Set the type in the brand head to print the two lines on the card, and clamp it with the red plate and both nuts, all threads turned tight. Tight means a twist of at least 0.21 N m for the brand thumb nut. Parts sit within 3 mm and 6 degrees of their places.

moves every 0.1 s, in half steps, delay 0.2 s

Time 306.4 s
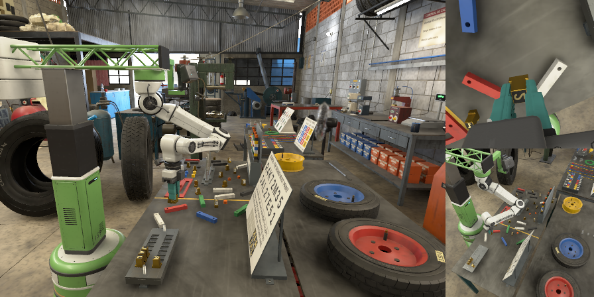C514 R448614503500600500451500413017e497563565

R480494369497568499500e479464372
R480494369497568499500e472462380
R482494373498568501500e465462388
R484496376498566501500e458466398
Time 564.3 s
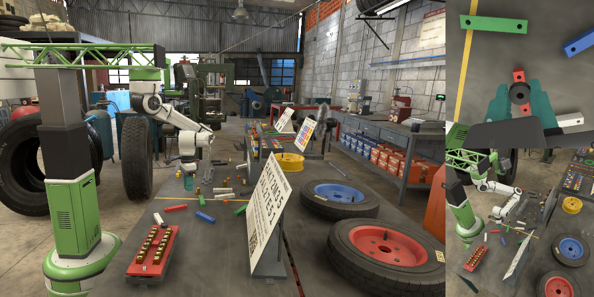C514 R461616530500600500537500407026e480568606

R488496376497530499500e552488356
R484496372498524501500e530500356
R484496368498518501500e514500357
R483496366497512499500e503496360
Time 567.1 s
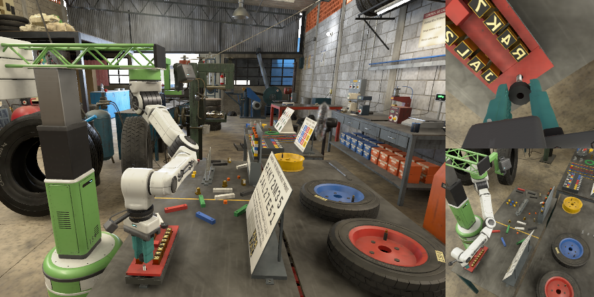C514 R444620416500600500586501449026e462559497

R498512501
R498514501
R500516500
R500510500
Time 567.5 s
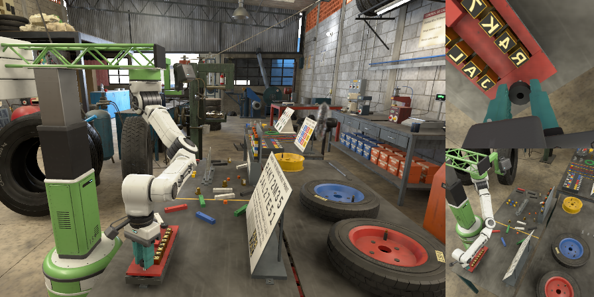C514 R444624416500600500586500449026e461561497

hold
hold
R502502499499544498500
R502502499499588498500e508488498
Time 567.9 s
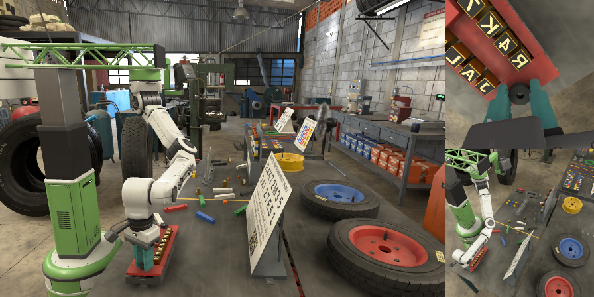C514 R444625416500600500586501449026e461561497

R500502500500604500500
R500502500500606500500
R500502500500606500500e505488497
R500502500500606500500
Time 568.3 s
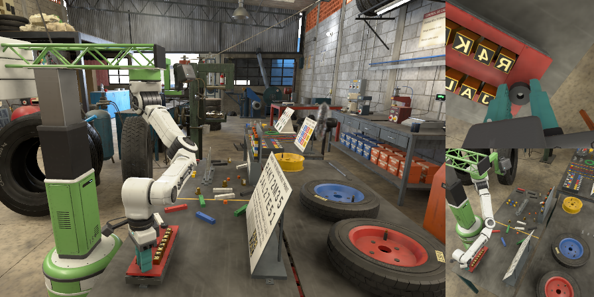C514 R444625416500600500542500409026e462559497

R500502500500606500500
R501502502500606500500
R501502502500604500500e505486497
R501502502500604500500
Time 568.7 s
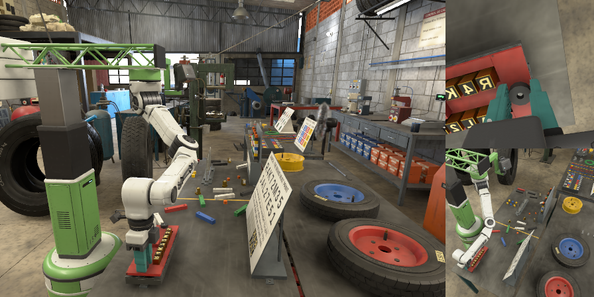C514 R444625416500600500466500406026e463557496

R501502502499606498500
R501500502499606498500
R501500502502604499500
R501500502502604499500e502486495
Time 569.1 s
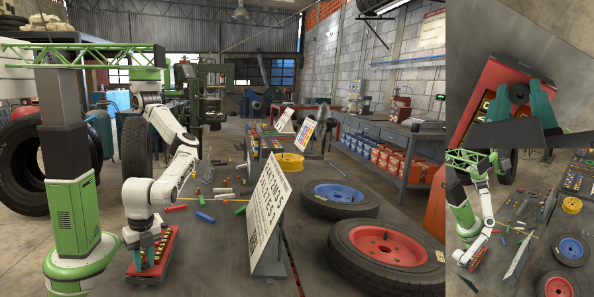C514 R444625416500600499409499458026e464555496

R501500502501606497500
R501500502501606497500
R501500502500604500500
R500500500500604500500e504490498
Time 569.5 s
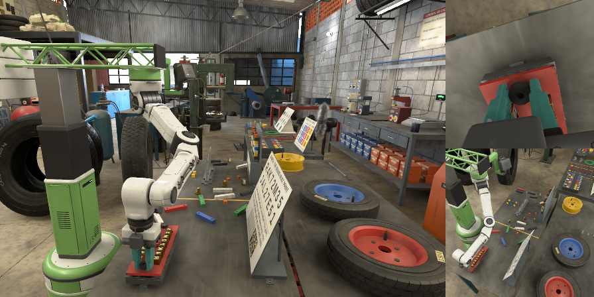C514 R444626416500600500406500534026e464553495

R500500500500606500500
R500500500500606500500
R501500502499604498500
R501500502499604498500e505488496
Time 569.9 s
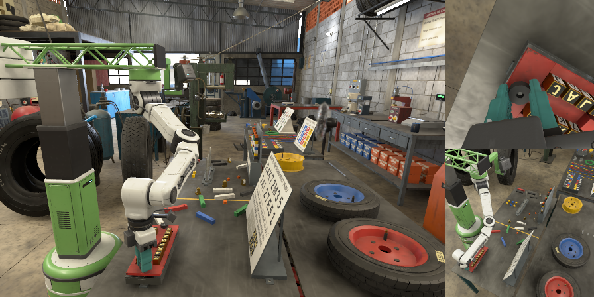C514 R444626416500600500457500590025e465551495

R501500502500606500500
R500500500500606500500
R501500502500604500500
R501500502500604500500
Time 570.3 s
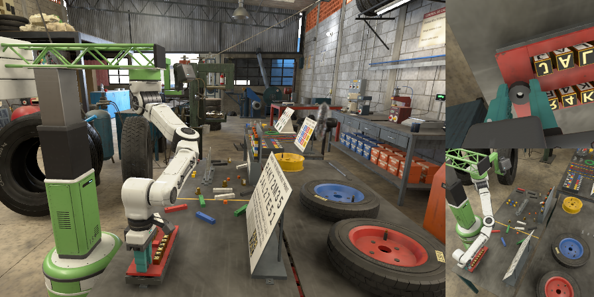C514 R444626416500600500532500595025e465550494

R501500502499606498500e503490496
R501500502499598498500
R501500502502562499500
hold
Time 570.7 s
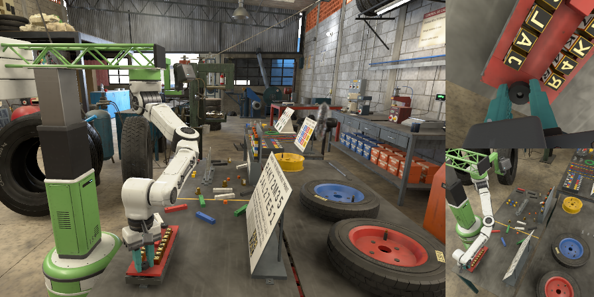C514 R444626416500600499589501545025e466548494

R501500502500504500500
hold
hold
R501500502502498499510
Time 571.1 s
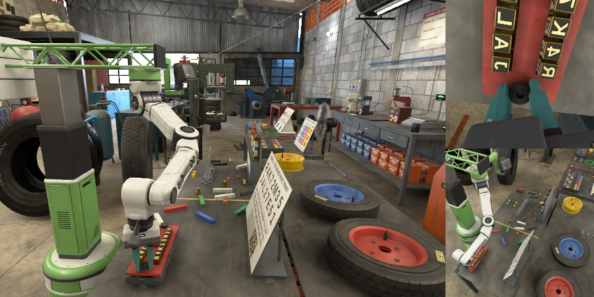C514 R444626416499600500596501528025e466548494

R501500502502498499506
hold
R501500502500500500500
R500500500500494500500
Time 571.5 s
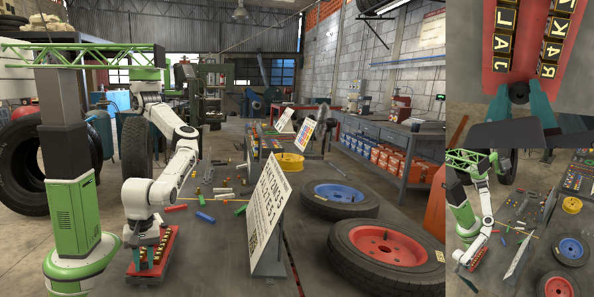C514 R444626416500600500596500528034e465548494

R499500498500456500500
R499498498500418500500
R500498500500400500500e500502500
R500500500500396500500
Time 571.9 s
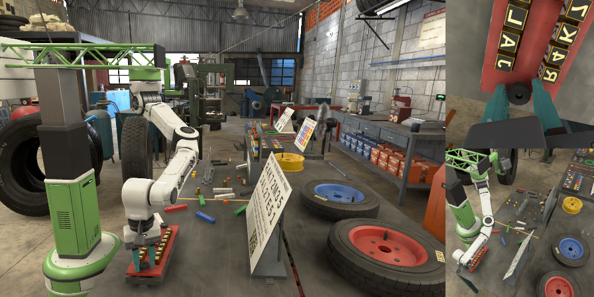C514 R444626416500600500583500556031e465549494

R500500500500394500500
R500498500500396500500
R498498501500396500500e500502500
R498500501500396500500
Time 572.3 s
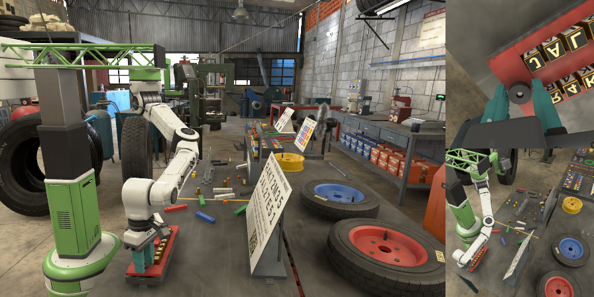C514 R444626416500600500520500598031e465551495

R500500500500396500500
R500500500500396500500
R500498500500396500500e499500498
R498500501500396500500
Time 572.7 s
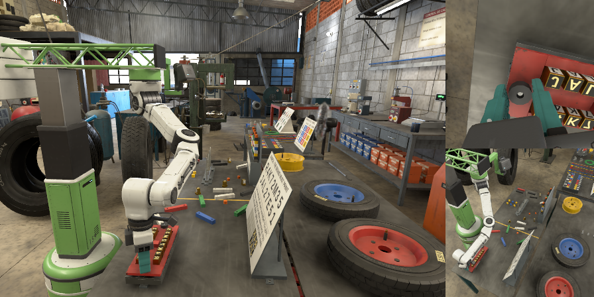C514 R444626416500600500446500584031e465552495

R500500500500394500500
R500500500500394500500
R500498500500396500500
R500498500500396500500e498504501
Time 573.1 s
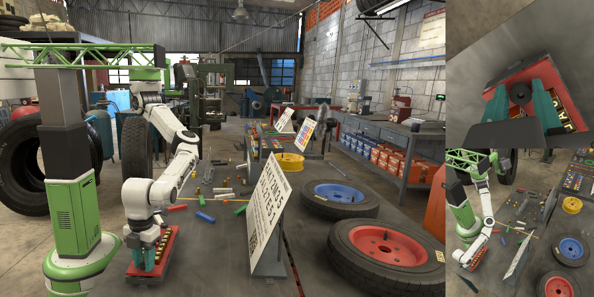C514 R444626416500600500402500522031e464553495

R500500500501396502500
R501500502500396500500
R499500503500396500500e499508503
R500498500500396500500
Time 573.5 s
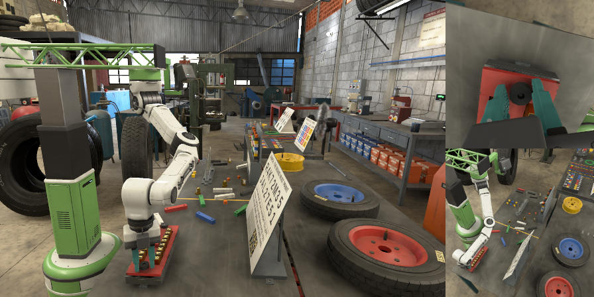C514 R444626416500600500410500456031e464554496

R502500499500396500500
R500500500500396500500
R498500501500396500500e496506502
R497500499500396500500
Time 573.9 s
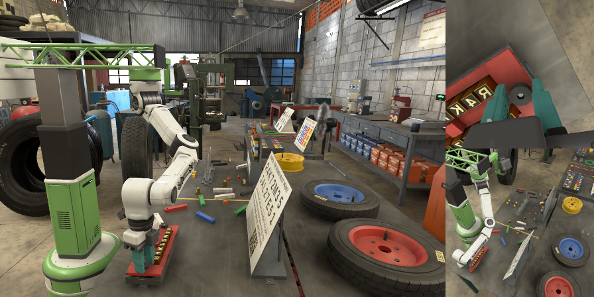C514 R444626416500600500476500403031e463557496

R500498500500396500500
R500500500500394500469
R500500500500394500500e497508504
R500500500500404500500
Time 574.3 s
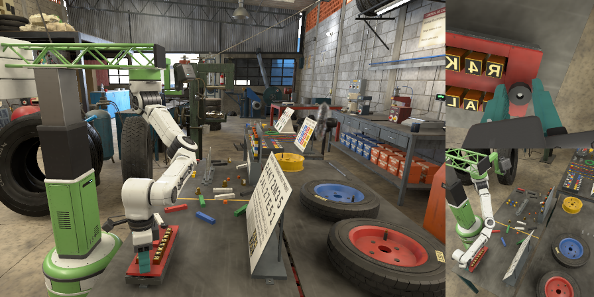C514 R444626416500600500551500414031e462559497

R500498500499440498500
R499498498499484498500
R501498497498540501500
R502498499498582501500
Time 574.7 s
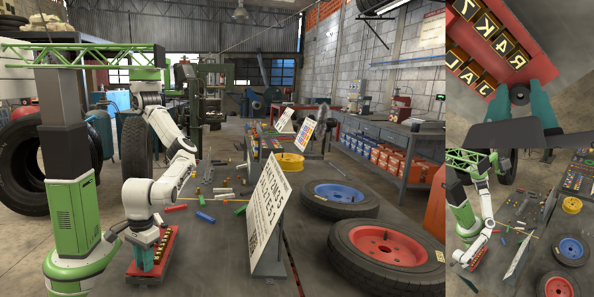C514 R444626416500600501584500445026e461560497

R502498499500602500500e508486498
R500498500500606500500
R500498500499606498500
R500498500499606498500e505486497
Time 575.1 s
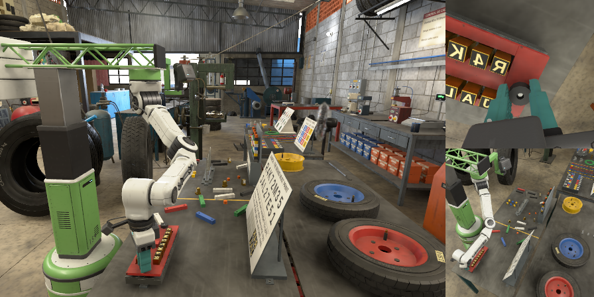C514 R444626416500600500531500405025e462559497

R500498500500606500500
R500498500500606500500
R500498500500604500500
R500498500500604500500e505488497
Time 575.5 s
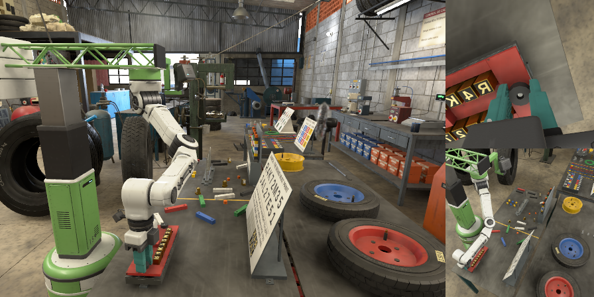C514 R444626416500600500455500411025e463556496

R500498500500604500500
R501498502500604500500
R501498502500604500500
R501498502500604500500e505488497
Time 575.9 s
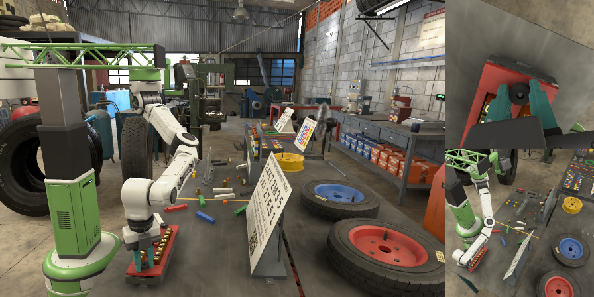C514 R444626416500600500405500468025e464555496

R501498502500604500500
R501498502500604500500
R501498502500604500500
R503498501500606500500e503488496
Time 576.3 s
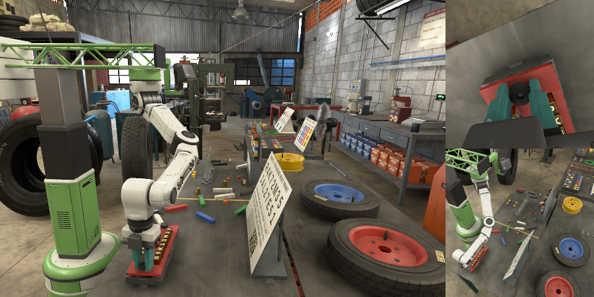C514 R444626416500600500410500543025e464553495

R503498501500606500500
R503498501499604498500
R503498501499604498500
R503498501500604500500e504490498
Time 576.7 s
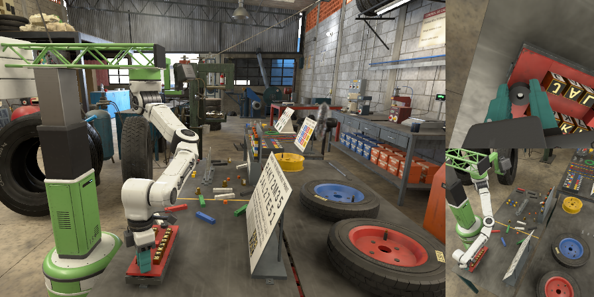C514 R444626416500600500466500594025e465551495

R503498501500604500500
R503498501499604498500
R503498501499604498500
R502498499500604500500e502492499
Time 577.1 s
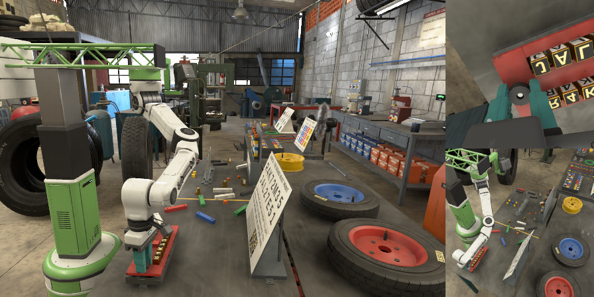C514 R444626416500600500542500591025e465550494

R502498499500604500500
R502498499499598498500
R502496499499562498500
R502496499500522500500
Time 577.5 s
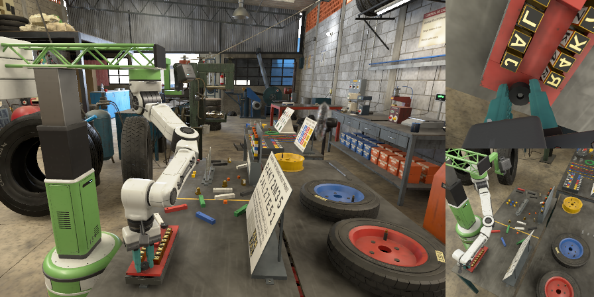C514 R444626416500600500593500538025e465549494

hold
hold
R502498499500500500510
R502498499500492500506e503492501
R500498500499456498500e503494501
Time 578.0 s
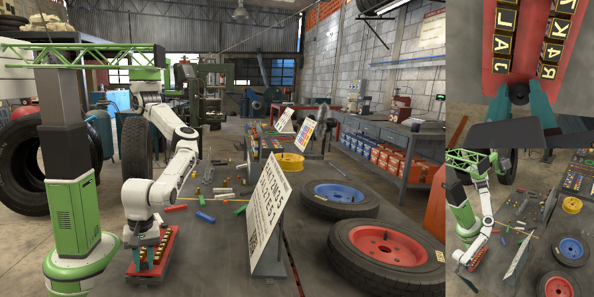C514 R444626416500600500596500528025e465549494

R500500500500416500500
R499502503500398500500
R498500501500396500500e501502502
R500498500500396500500
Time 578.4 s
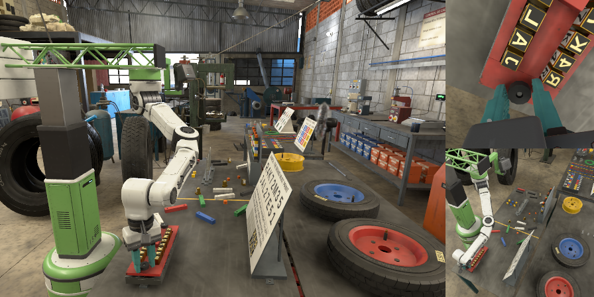C514 R444626416500600500570500571031e465550494

R500498500500396500500
R500500500500396500500
R498500501500396500500
R498500501500394500500e498504501
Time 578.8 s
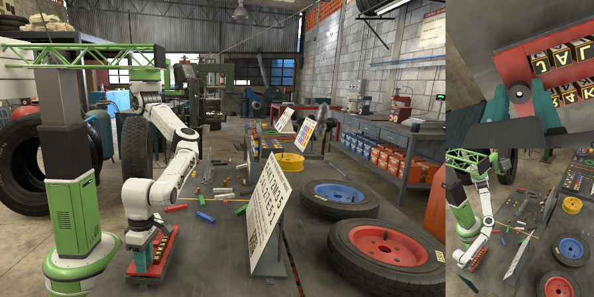C514 R444626416500600500501500600031e465551495

R500500500500394500500
R502500499500396500500
R500500500500396500500e498506501
R498498501500396500500
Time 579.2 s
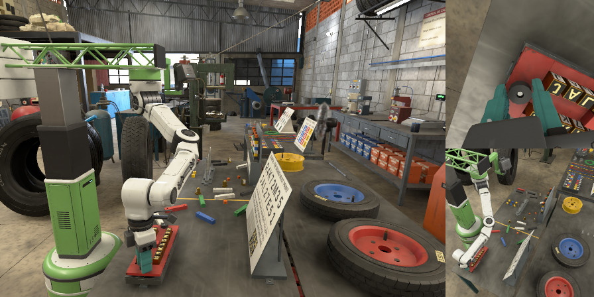C514 R444626416500600500430500571031e465552495

R500498500500396500500
R500500500500396500500e498506501
R500500500500396500500
R500498500500396500500
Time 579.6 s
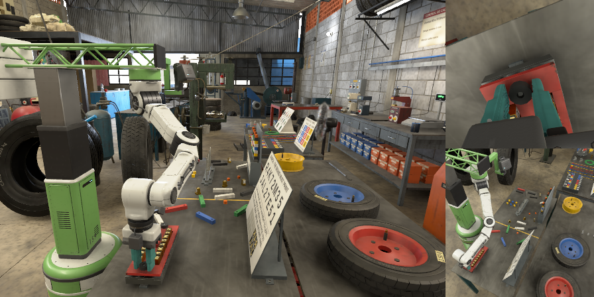C514 R444626416500600500400500502031e464554495

R500500500500394500500
R498500501500394500500e496508502
R498500501500396500500
R500498500500396500500e499504503
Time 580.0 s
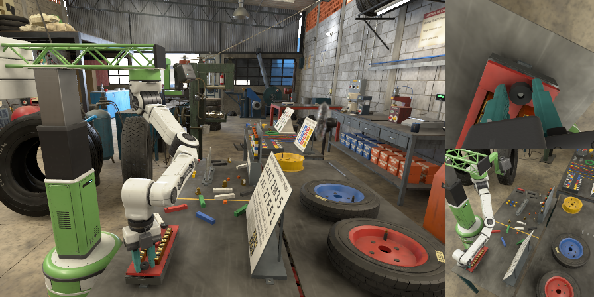C514 R444626416500600500428500431031e463556496

R500500500500396500500
R500500500500396500500
R500500500500396500500
R500498500500396500500e497508504
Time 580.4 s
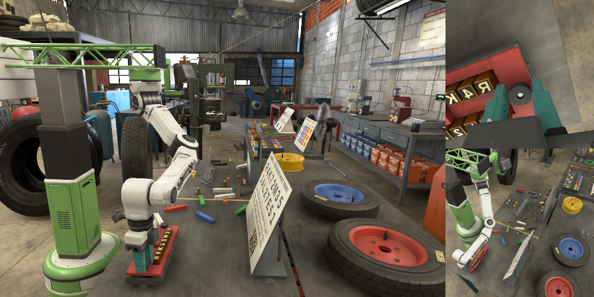C514 R444626416500600500497500400031e463558496

R500498500500394500469
R500500500500394500500
R498500501500402500500e497508504
R498500501499440498500
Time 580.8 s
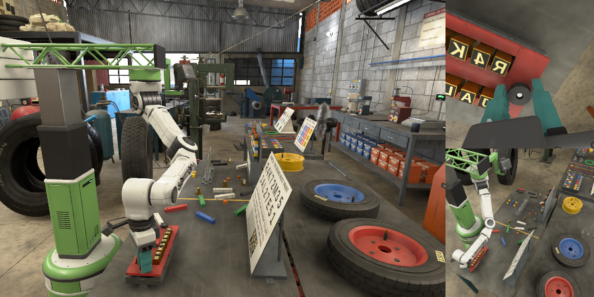C514 R444626416500600500561500420031e462559497

R500500500500486500500
R500500500500540500500
R500500500500582500500
R500500500500600500500
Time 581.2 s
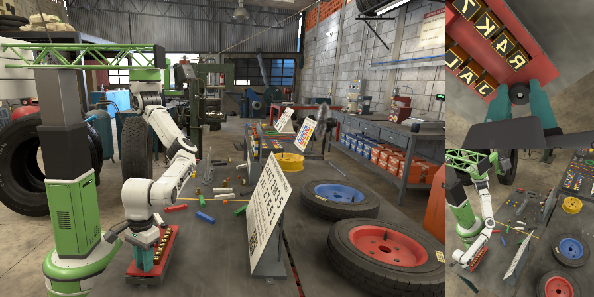C514 R444626416500600500578500437025e462560497

R500500500500604500500e506486499
R500500500500606500500
R500500500500606500500
R500500500500604500500
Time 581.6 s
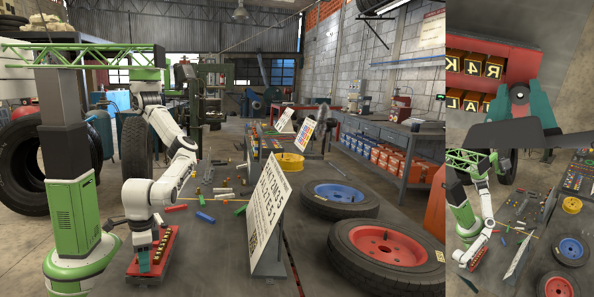C514 R444626416500600500513500401025e462558496

R500498500500604500500e506488499
R501498502500604500500
R501498502500604500500
R501498502500604500500e505488497
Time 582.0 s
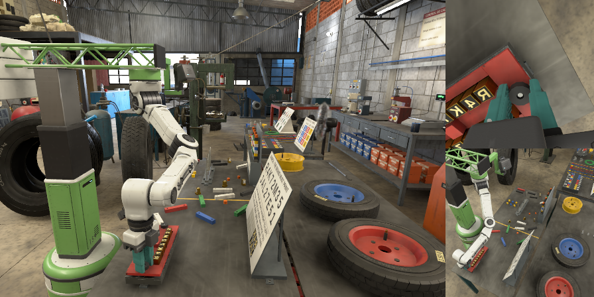C514 R444626416500600500440500420025e463556496

R501498502500604500500
R501498502500606500500
R501498502500606500500
R501498502500604500500e505488496
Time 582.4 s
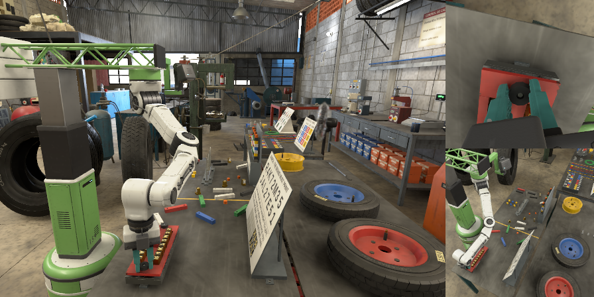C514 R444626416500600500401500486025e464554496

R501498502500604500500
R501498502500604500500
R501498502499604498500
R501498502499604498500e505486497
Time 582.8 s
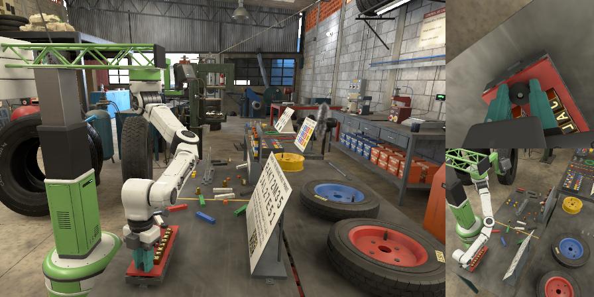C514 R444626416499600500419500559025e464552495

R501498502499604498500
R501498502499606498500
R503498501499606498500
R503498501499604498500
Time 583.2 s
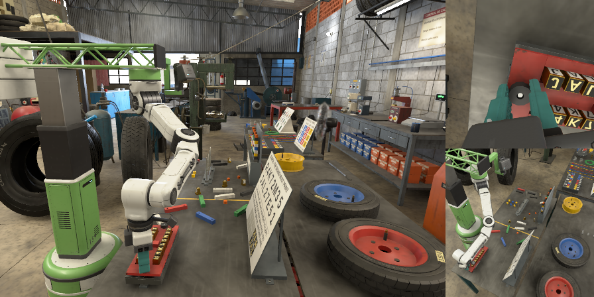C514 R444626416499600500484500599025e465551495

R503498501499604498500
R503498501499604498500e503490496
R503498501499604498500
R503498501499604498500
